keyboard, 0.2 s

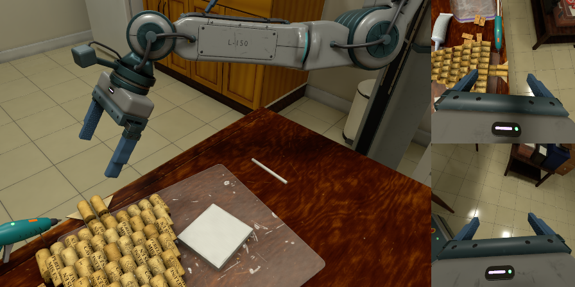R -68 300 1184, -54 73 -42, -81 -32 49, 110. L -189 346 414, -45 82 -34, -60 0 80, 110. Camera 485, 1 62 78, 100 -2 0

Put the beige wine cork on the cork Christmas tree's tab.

L> d1 r3 w1
